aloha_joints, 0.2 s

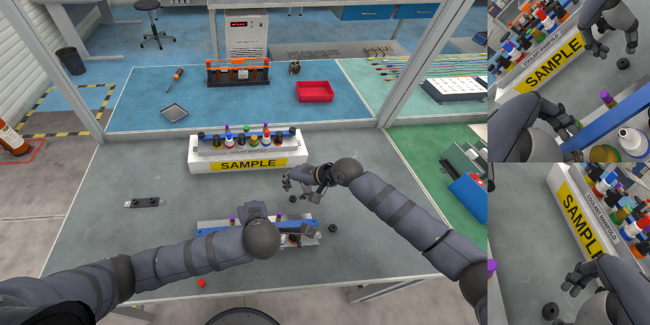R joints 37 34 -56 90 56 -52 -12, 537 -105 54, 0 0 -100, 61 79 0, 36, tips 15 22 124, 23 73 125, 6 73 125, -10 40 66, -21 39 60. L joints 21 13 -67 115 -13 -103 75, 391 7 79, 1 1 -100, -98 -21 -2, 16, tips 15 -31 124, 24 -62 125, 6 -62 125, -10 -43 55, -22 -42 51. Torso joints 849. Base. Camera 126 11 694, 62 8 -78, 14 -99 0
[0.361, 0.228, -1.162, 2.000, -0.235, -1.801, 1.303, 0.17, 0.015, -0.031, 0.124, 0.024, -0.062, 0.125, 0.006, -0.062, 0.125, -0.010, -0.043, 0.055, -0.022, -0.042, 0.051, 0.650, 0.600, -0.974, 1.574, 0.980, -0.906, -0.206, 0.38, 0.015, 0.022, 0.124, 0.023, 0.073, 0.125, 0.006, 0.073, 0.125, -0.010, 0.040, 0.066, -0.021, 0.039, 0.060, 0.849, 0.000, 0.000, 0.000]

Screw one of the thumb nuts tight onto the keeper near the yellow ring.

[0.358, 0.229, -1.163, 2.002, -0.236, -1.801, 1.303, 0.02, 0.017, -0.047, 0.119, 0.023, -0.053, 0.123, 0.006, -0.053, 0.122, -0.010, -0.044, 0.055, -0.022, -0.042, 0.051, 0.650, 0.600, -0.974, 1.574, 0.980, -0.906, -0.206, 0.38, 0.015, 0.022, 0.124, 0.023, 0.073, 0.125, 0.006, 0.073, 0.125, -0.010, 0.040, 0.065, -0.021, 0.039, 0.059, 0.849, 0.000, 0.000, 0.000]
